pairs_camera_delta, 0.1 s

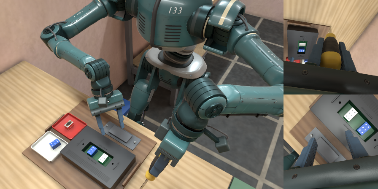R -101 114 793, 18 91 37, -91 29 -28, 58. L 40 166 539, -37 76 53, -42 37 -83, 29. Base. Camera 773, 0 -69 -72

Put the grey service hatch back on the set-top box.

R: position x=+5 y=-10 z=+7 rotation rx=+0.0 ry=-6.6 rz=-6.8 | L: position x=+0 y=+0 z=+0 grip=-28 | base forward=+0 left=+0 turn_left=+0.0
